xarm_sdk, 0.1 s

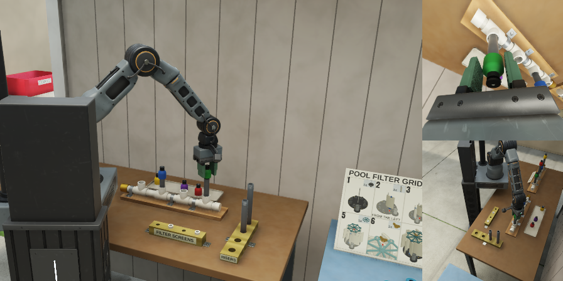R 233 -431 171, 0 0 -100, -47 88 0, 38. Base. Camera -1204 -368 774, 95 -5 -31, -4 -100 3
arm.set_servo_cartesian([232.8, -431.1, 170.7, -179.8, 0.1, -152.0])
arm.set_gripper_position(344)
base.move(0.0, 0.0, 0.0)

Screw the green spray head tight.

arm.set_servo_cartesian([232.7, -431.1, 170.6, -179.8, 0.1, -152.1])
arm.set_gripper_position(245)
